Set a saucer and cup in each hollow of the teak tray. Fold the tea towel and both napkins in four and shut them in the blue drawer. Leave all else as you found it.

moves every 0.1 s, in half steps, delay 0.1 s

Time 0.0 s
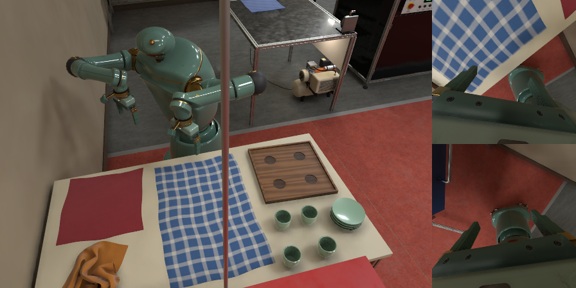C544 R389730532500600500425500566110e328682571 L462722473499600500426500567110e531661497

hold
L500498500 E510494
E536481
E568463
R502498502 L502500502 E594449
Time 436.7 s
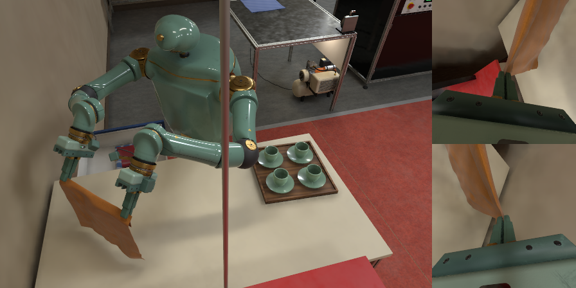C544 R380680395463571440463430439002e368668488 L430679364464571439536571561002e516670412

hold
R504506507502500499500 L502506508502500499500
R508514514 L507516515
R512522523502500496500 L511526522503502498500
R515526528504500495500 L514530527505502497500
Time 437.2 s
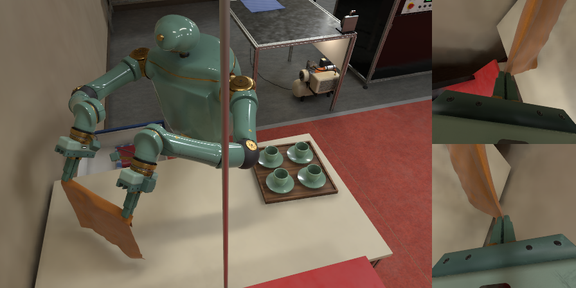C544 R381682397463572441463430439002e368669488 L431681365464571440537570561002e516671412

R520530532507498496500 L517532532507500496500
R522530536507500496500 L519532535509500495500
R523530538509500495500 L521532539509500495500
R525532537510500494500 L523532538509500495500
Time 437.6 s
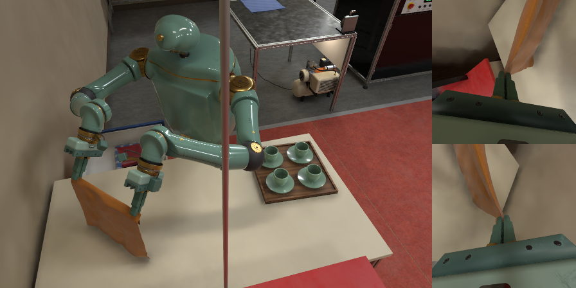C544 R384688403466575443461434436002e365673491 L434688372465575443539566564002e521673412

R526534538510500494500 L524534539510500494500
R524536539510500494500 L524534539512500493500
R525540541512500493500e495518508 L524538539514500492500
R525542541514500492500 L525540541514500492500
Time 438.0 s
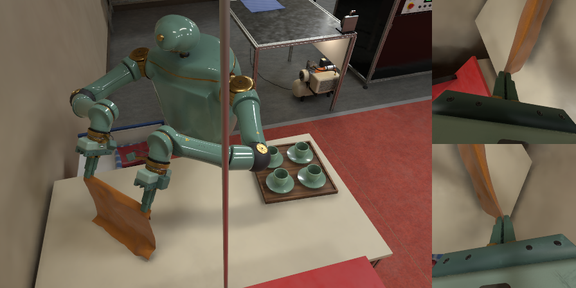C544 R389695411469580448459440432002e363676493 L439695380469580449541560568002e526675412

R527542540515500491500 L525542541514500492500
R527542540514500492500 L525540541514500492500
R525542541514500492500 L525542541514500492500
R525542541514500492500 L525542541513500490500
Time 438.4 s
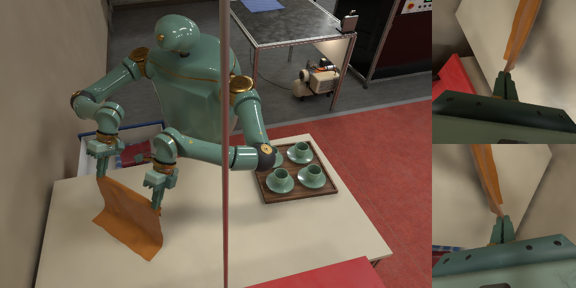C544 R395705420474586456455449426002e361679495 L444704388473586457545550574002e530676413

R525542541514500492500 L525542541513500490500
R525542541514500492500 L523542542514500492500
R527538540514500492500 L525538541514500492500
R527538540515500491500 L525538541515500491500
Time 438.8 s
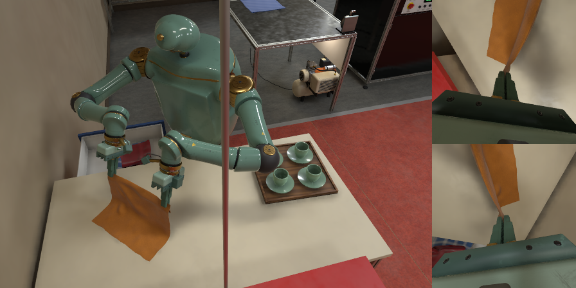C544 R400714429480591465453460422002e360682497 L450714397479591465548540578002e533678414

R525538541515500491500 L525536541515500491500
R525536541515500491500e499518505 L525536541515500491500
R525536541515500491500e500520504 L525536541515500491500
R527536540515500491500e500518504 L525536541515500491500
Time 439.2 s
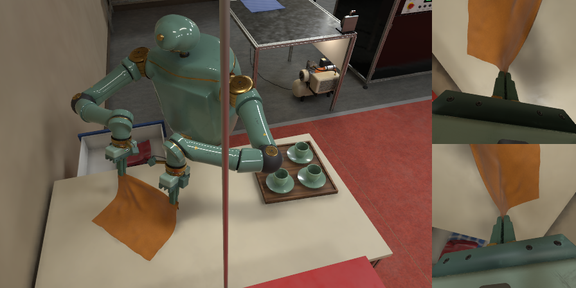C544 R404721437485595474451470418002e359684498 L454721405485595474550530582002e535680415

R525534541515500491500e501516506 L525534541515500491500
R525534541515500491500 L525534541515500491500
R524534539515500491500 L524534539515500491500
R526536538515500491500 L523536538515500491500
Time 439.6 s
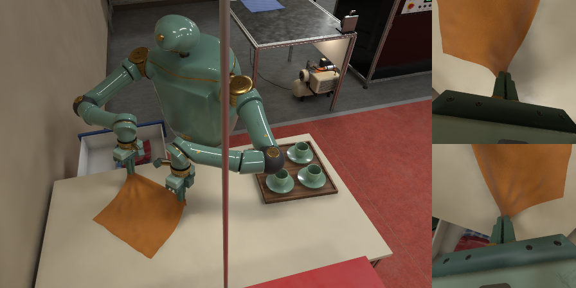C544 R410730446492599486449484416002e359688499 L460730414492599487551516584002e537682416

R517532527512500493500 L517532527512500493500
R509528515510500494500 L510528517509500495500
R502524503507500496500 L502524503507500496500
R497522495503500498500 L497520495505500497500
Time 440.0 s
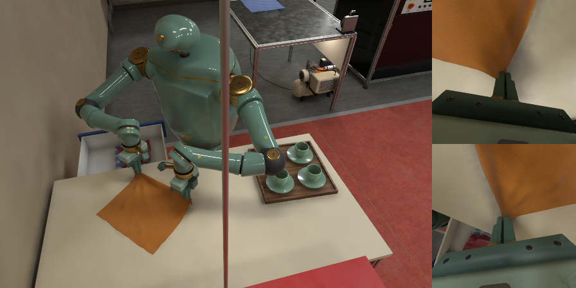C544 R414737452497600496448495415002e360692501 L464737420497600496552505585002e538684416

R495520491503500498500 L495518491
R495518491 L495518491502500499500
R496516493501500497500 L496518493502500499500
R496514493501500497500 L496516493502500499500
